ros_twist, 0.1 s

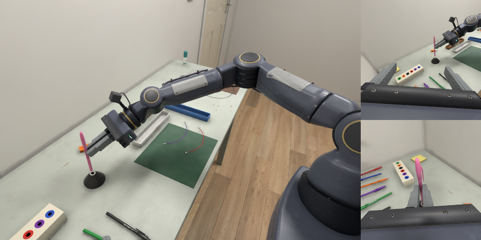R 674 16 129, 42 80 -44, 89 -46 0, 7. L 460 260 245, 82 -49 -28, -56 -79 -24, 110. Camera 297 292 561, 31 -74 -60, -90 -43 7

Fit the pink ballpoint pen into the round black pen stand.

right_twist: {linear: {x: -0.001, y: 0.002, z: -0.026}, angular: {x: 0.00, y: 0.00, z: 0.00}}
right_gripper: {position: 0.000}
left_twist: {linear: {x: 0.000, y: 0.000, z: 0.000}, angular: {x: 0.00, y: 0.00, z: 0.00}}
left_gripper: {position: 0.110}
